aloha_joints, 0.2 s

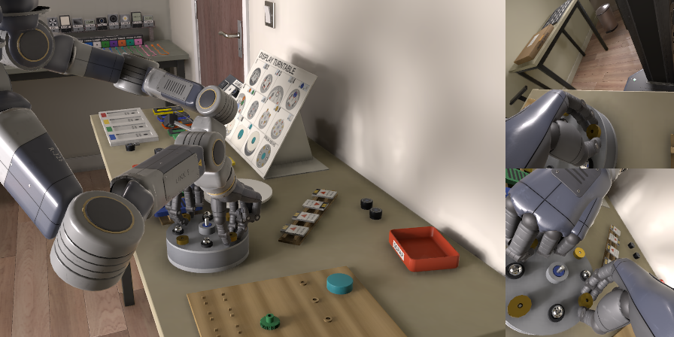R joints 44 61 -96 100 56 -53 7, 462 -46 64, 0 -1 -100, 62 79 -1, 15, tips 15 31 124, 24 62 125, 6 61 124, -10 40 62, -21 39 56. L joints 35 67 -94 86 104 -77 -82, 381 57 64, 0 0 -100, 62 78 0, 15, tips 15 -32 123, 23 -63 125, 6 -61 124, -10 -40 63, -21 -39 57. Torso joints 588. Base. Camera 344 -1062 596, 15 92 -36, 99 -17 -2
[0.615, 1.172, -1.646, 1.504, 1.813, -1.346, -1.425, 0.16, 0.015, -0.032, 0.123, 0.023, -0.063, 0.125, 0.006, -0.061, 0.124, -0.010, -0.040, 0.063, -0.021, -0.039, 0.057, 0.763, 1.064, -1.673, 1.745, 0.974, -0.932, 0.131, 0.16, 0.015, 0.031, 0.124, 0.024, 0.062, 0.125, 0.006, 0.061, 0.124, -0.010, 0.040, 0.062, -0.021, 0.039, 0.056, 0.588, 0.000, 0.000, 0.000]

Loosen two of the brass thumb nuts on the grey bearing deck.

[0.764, 1.150, -1.696, 1.660, 1.699, -1.143, -1.081, 0.01, 0.017, -0.048, 0.118, 0.022, -0.053, 0.122, 0.006, -0.054, 0.121, -0.010, -0.040, 0.060, -0.020, -0.040, 0.055, 0.724, 1.141, -1.659, 1.604, 1.395, -0.911, -0.444, 0.01, 0.016, 0.046, 0.119, 0.022, 0.053, 0.123, 0.006, 0.055, 0.122, -0.010, 0.040, 0.060, -0.020, 0.040, 0.055, 0.587, 0.000, 0.000, 0.000]
